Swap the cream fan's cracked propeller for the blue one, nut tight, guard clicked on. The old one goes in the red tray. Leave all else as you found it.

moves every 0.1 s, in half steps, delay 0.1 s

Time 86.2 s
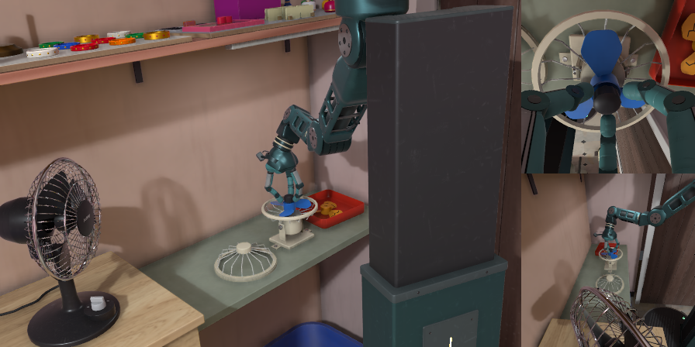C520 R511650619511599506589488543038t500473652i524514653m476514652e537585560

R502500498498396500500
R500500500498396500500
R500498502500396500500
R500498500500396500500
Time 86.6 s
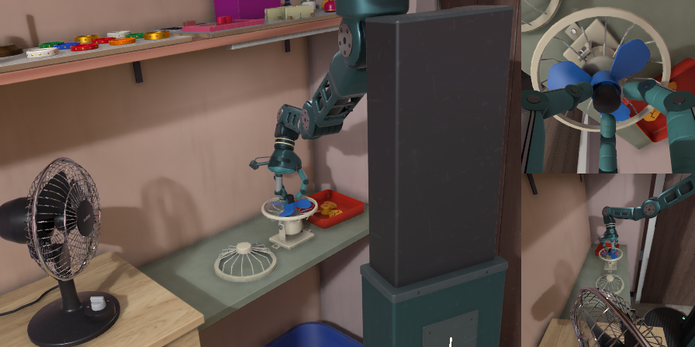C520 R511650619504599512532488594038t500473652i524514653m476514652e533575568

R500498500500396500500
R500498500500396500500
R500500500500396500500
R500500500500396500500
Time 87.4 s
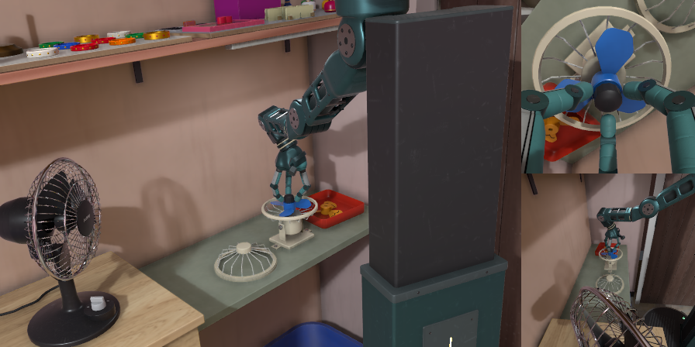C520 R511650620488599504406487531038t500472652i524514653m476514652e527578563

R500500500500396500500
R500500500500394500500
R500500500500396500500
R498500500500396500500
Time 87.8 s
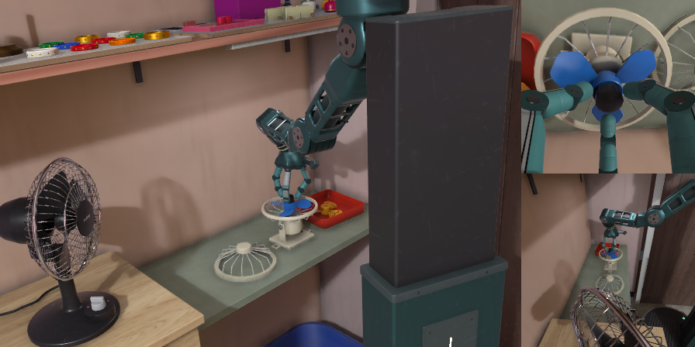C520 R511650620489599494412487455038t500472652i524514653m476514652e529587555

R500502500500396500500
R500502500500396500500
R500500500500396500500
R500500500502400502500
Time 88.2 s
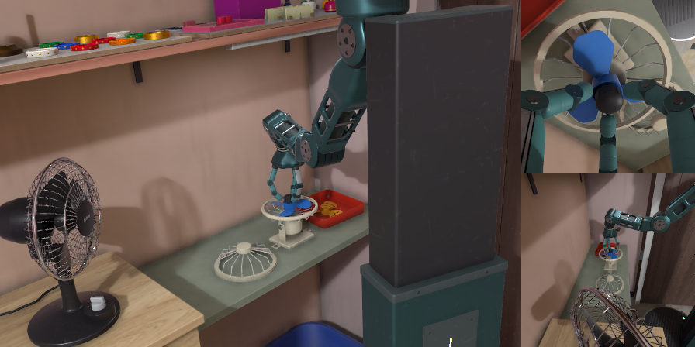C520 R511650619497599488470487405038t500472652i524514653m476514652e533593549

R500500500502418502500
R500500500500440500500
R500500500500468500500
R500500500500490500500
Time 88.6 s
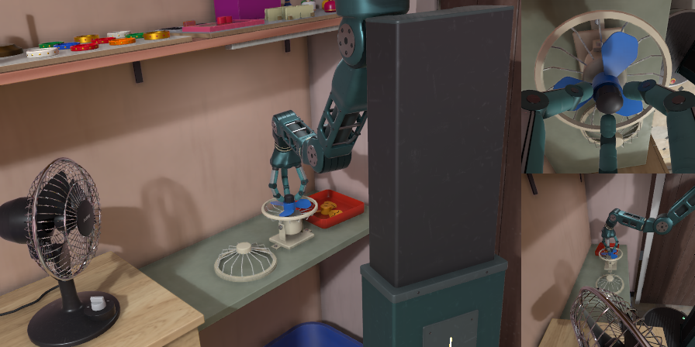C520 R511650620502599488516488402038t500472652i524514653m476514652e536595547

hold
hold
Rt500505500i495497500m504498500
R502502500500502500500
hold
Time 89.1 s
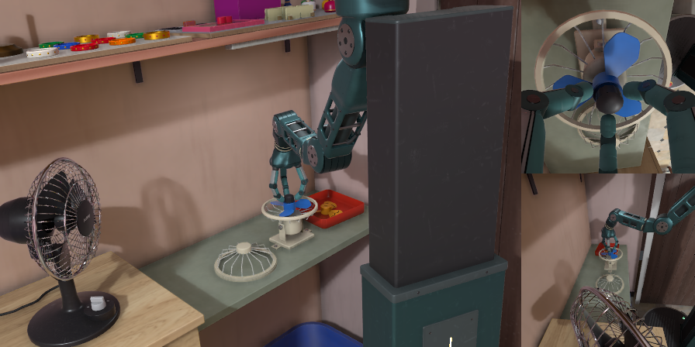C520 R511650620502599488516488402035t500475652i522513653m478513652e536595547

R502502498500506500500t500505500i495497500m504498500
R500500498500522500500i499500500m504498500
R500500500500542500500t500505500m499500500
R500500500500570500500t500503498i495497497m504498498
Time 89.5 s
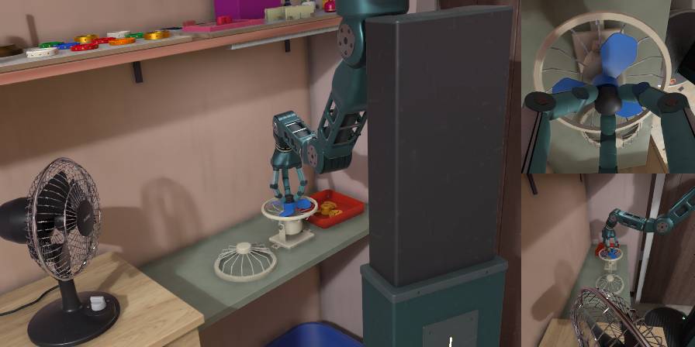C520 R511650619500599488504488401027t500479653i519511653m480511653e535594547

R502500498498592500500t500508496i486492493m512493494
R500500498500602500500t500511494i482490490m517490491
R500500500500606498500t500513494i482490490m518490491
R500498500500606498500t500514493i480489489m519489490
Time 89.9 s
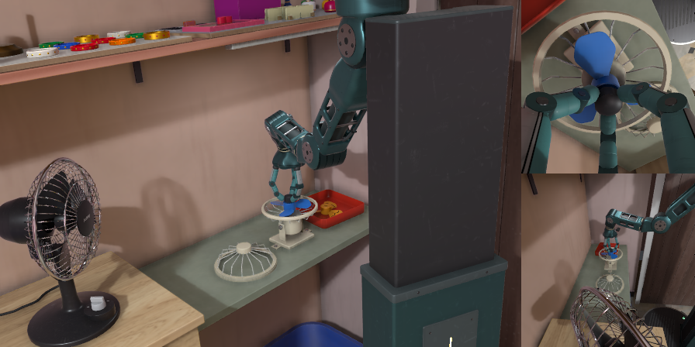C520 R511651619492599490440487421024t500481652i517510652m481511652e531591551

R500498500500604500500t500515493m519489489
R498498500500604500500
R498498500500604500500i480488489
R498498502500604500500
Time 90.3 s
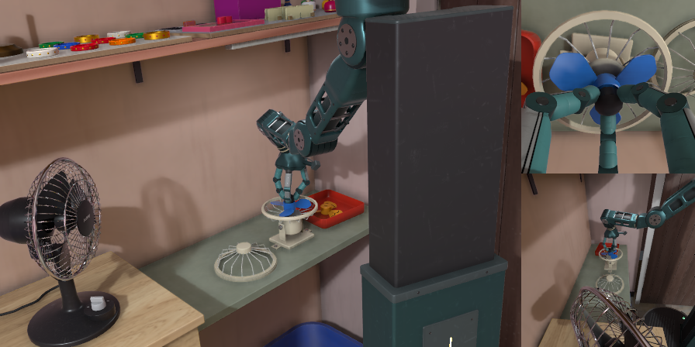C520 R511651619488599498402488487024t500481651i517510652m482511652e527583559

R498498502500604502500
R498498502500604502500
R498498502500606502500
R498498504500606502500
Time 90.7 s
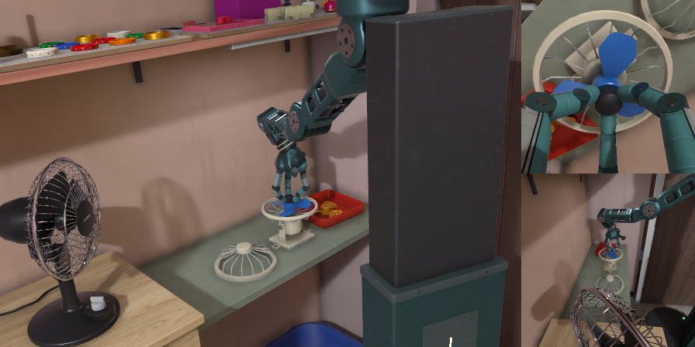C520 R511651619491599507421488561023t500481651i517510652m482510652e527573567

R500498504500606502500
R500498504500606502500
R500498504502606502500
R500498504502606500500
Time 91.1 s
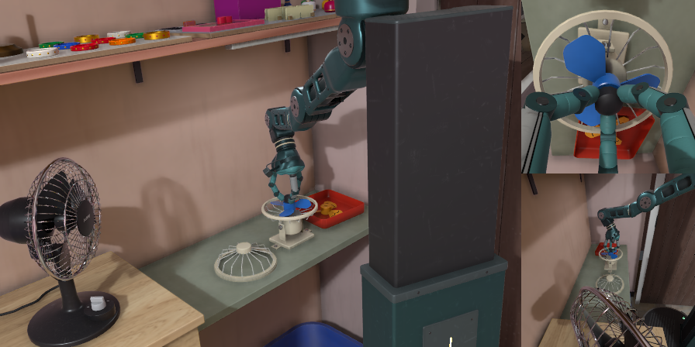C520 R511651619499599512488488599024t500481652i517510652m482510652e530571570

R500498504502606502500
R500498504502606502500
R502496504502606502500
R502496504502606502500
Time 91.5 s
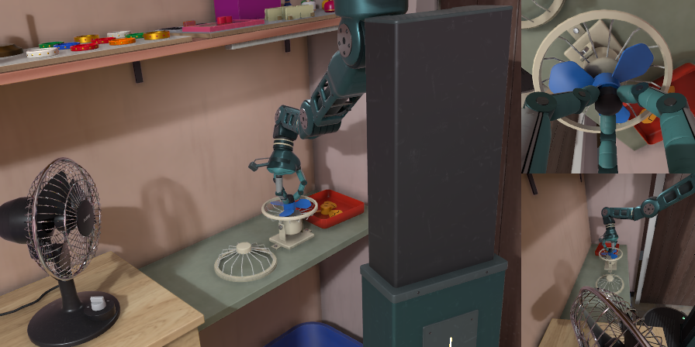C520 R511651619509599509561488578024t500481652i517510652m482510652e535580564

R502498504502606502500
R502496504502606502500
R504496502502606500500
R504496502502606500500
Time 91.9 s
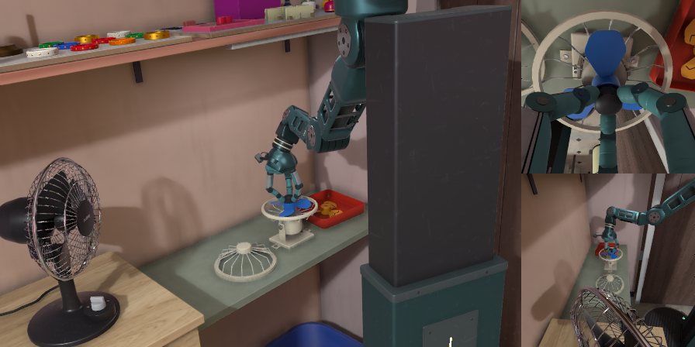C520 R511651619513599500599487511024t500481652i517510652m482510652e538589556

R504496502504606500500
R504496502504606500500
R502496500502602500500
R502496500502582500500
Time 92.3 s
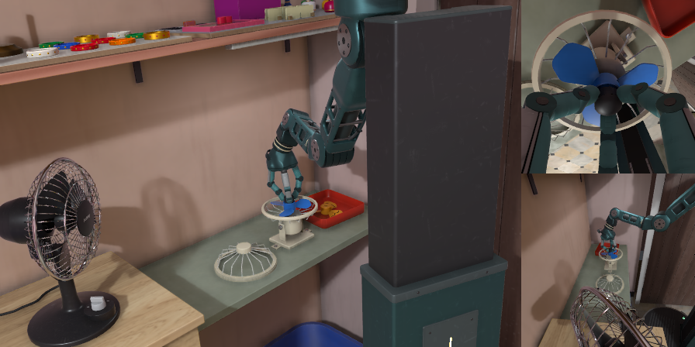C520 R511651619510599491577487438024t500480652i517510652m482511652e538594549

R502496500502560500500
R500496500502532500500
R500496500502512500500
R500496500502502500500
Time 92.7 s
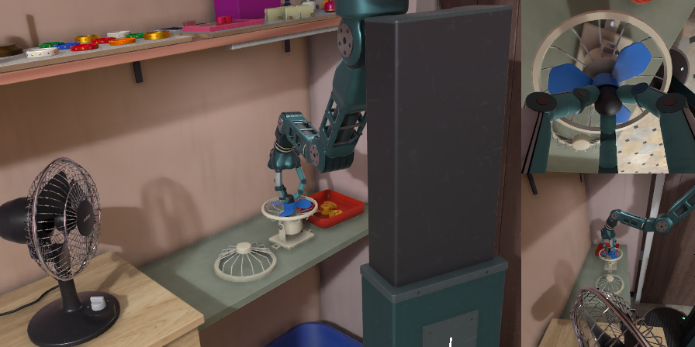C520 R511651619506599489549487414023t500481652i517510652m482511652e537595548

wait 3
R500494500
hold
R500494500
hold
hold
Rt500508497i490494495m510495496
R500494500500498500500t500499500i499500500m501500500
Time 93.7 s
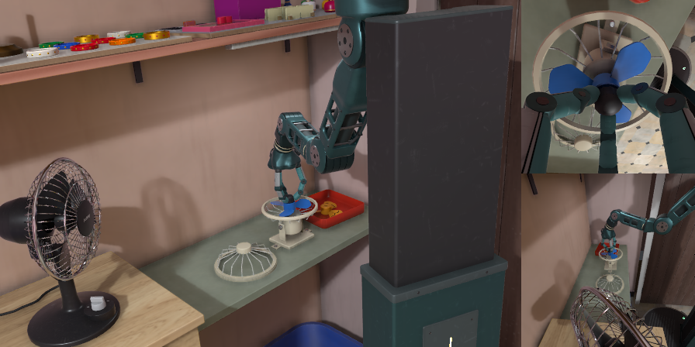C520 R511651619506599489549488413024t500481652i517510652m482511652e537595547

Ri501500500m499500500
R500494498500494500500t500498500i501501500m499501500
R500496498500478500500i501501499m499501499
R500500498498458500500t500498500i501501499m498501499
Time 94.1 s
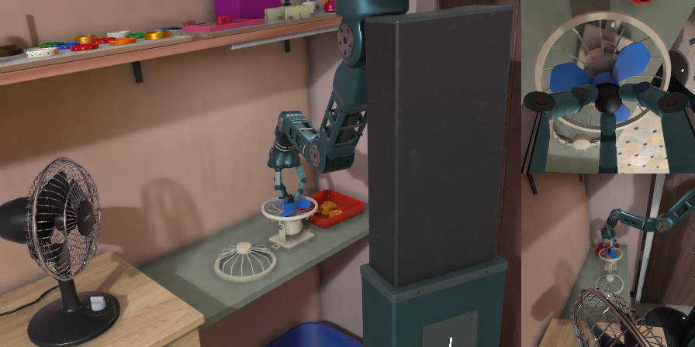C520 R511650619507599490555488418029t500478652i520511653m479512652e538595548

R500502498498430500500t500496500i505503499m496502500
R500502498500408500500t500495500i504502500
R500500498500398500500m498501500
R500500498500394500500
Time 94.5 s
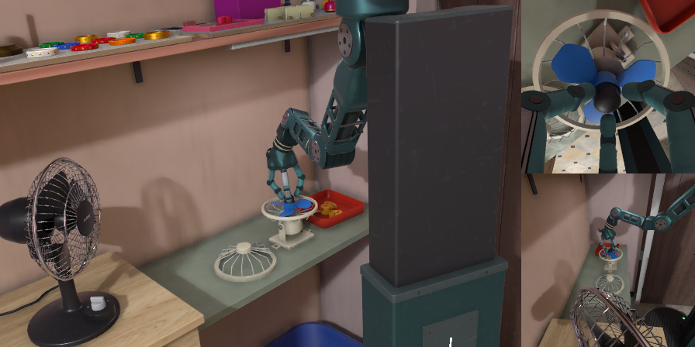C520 R511650619512599496593487466037t500473652i523513652m476514652e539592552

R500500500500394500500
R500500500500396500500
R500500500498396500500
R500500500498396500500
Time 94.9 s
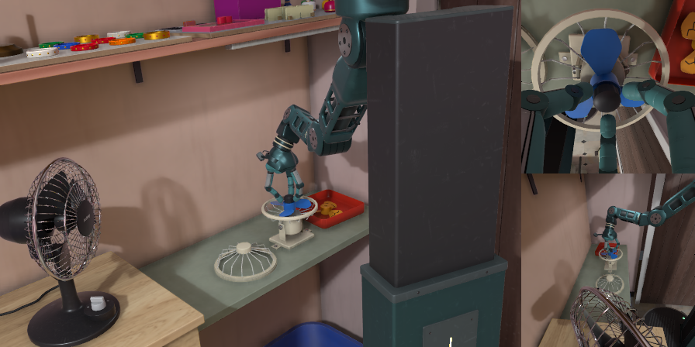C520 R511650619512599505589487543038t500473652i523513652m476514652e537585560

R500500500500396502500
R502500500500396502500
R502498500500396500500
R500498500500396500500
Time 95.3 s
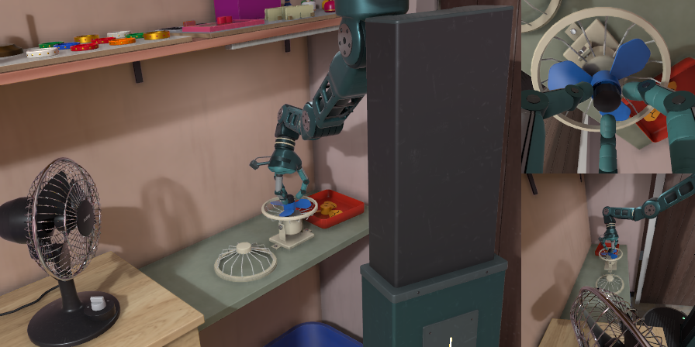C520 R512650619504599512532488594038t500473652i523513652m476514652e533576567

R500498500500396500500
R500498500500396500500
R500500500500396500500
R500500500500396498500
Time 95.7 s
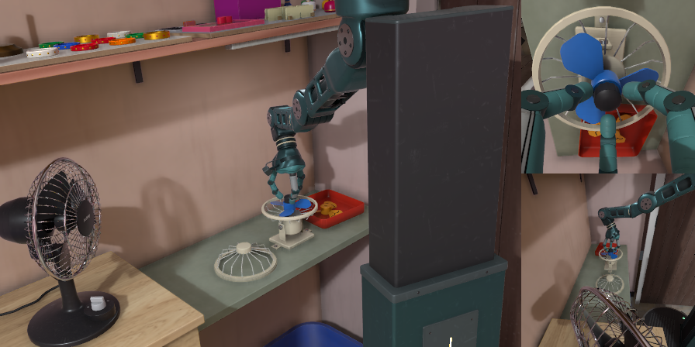C520 R512650619494599511456487589038t500473652i523513652m476514652e529571569

R500500500500396498500
R500500500500396500500
R500500500500396500500
R500500500500396500500
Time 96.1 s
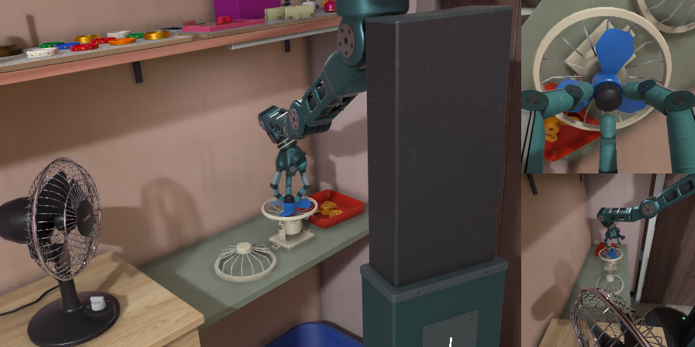C520 R511650619488599504406487531038t500473652i523513652m476514652e527578563

R500500502500396500500
R500500500500396500500
R498500500500394500500
R498500500502394500500
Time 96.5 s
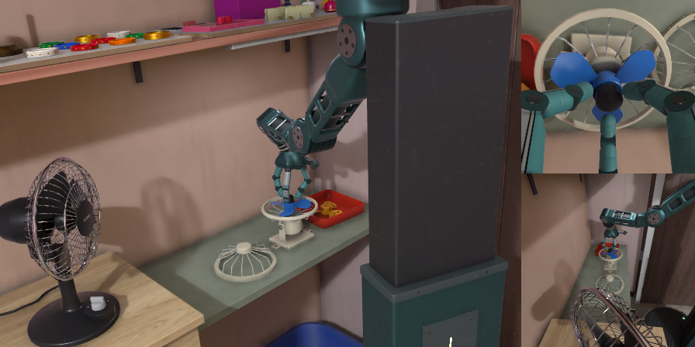C520 R511650619489599494412487455038t500473652i523513652m476514652e529587555

R500500500502396500500
R500500500500398500500
R500500500500398500500
R500502500500400500500
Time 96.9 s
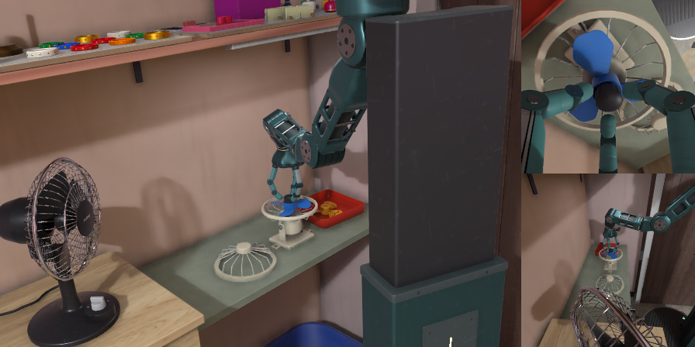C520 R511650619496599488470487406038t500473652i523513652m476514652e533593549

R500500500500416500500
R500500500502440500500
R500500500502468500500
hold
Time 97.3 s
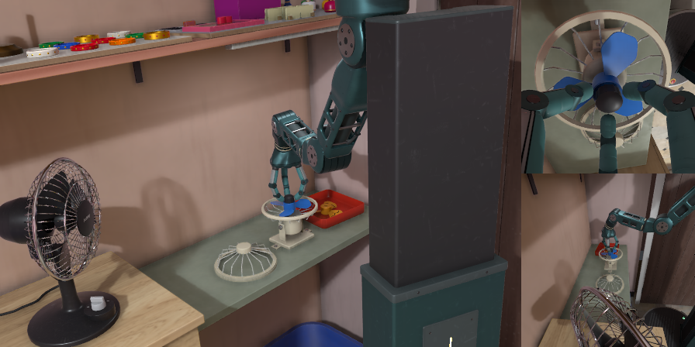C520 R511650620502599488516488402038t500473652i523513652m476514652e536595547

hold
hold
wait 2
R502504498
hold
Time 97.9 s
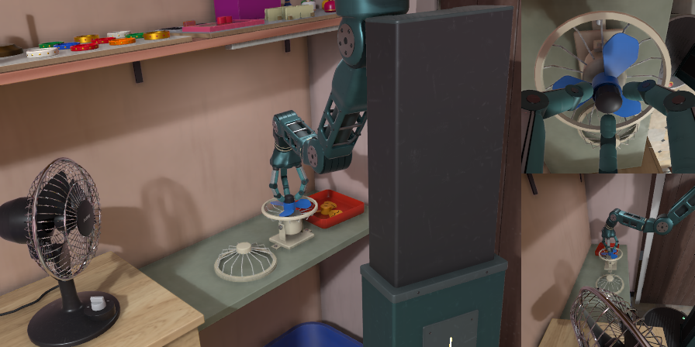C520 R511650619502599488516488402038t500473652i523513652m476514652e536595547

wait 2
Rt500504500i496498500m503498500
hold
R500500500500502500500t500504500i496498500
R500502500500506500500t500504500i496498500m503498500
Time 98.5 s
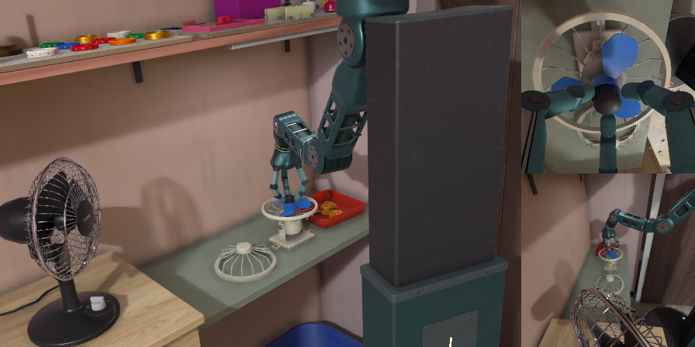C520 R511651619502599488515488402032t500476652i520512652m478512652e536595547

R500502500500522500500t500504500i496498500m503498500
R500500500500542500500t500504500i496498500
R500500500498570500500t500505498i493496497m507496497
R500500498498594500500t500519490i476486484m524486485
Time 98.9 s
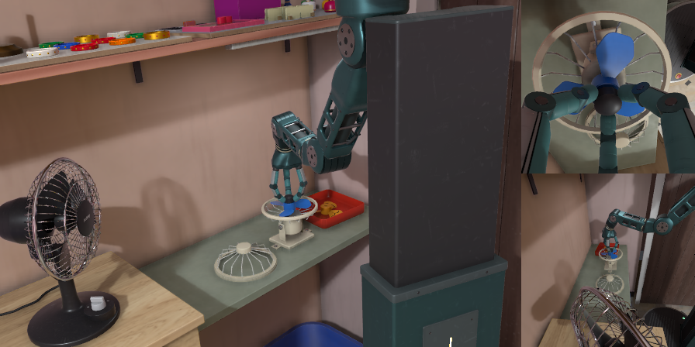C520 R511651619499599488492488401027t500479653i518510653m480512652e534594548

R500500500500604500500t500531480i463479468m537479470
R500498500500606500500t500534477i460477463m540477465
R500496500500606500500
R500496500500606498500
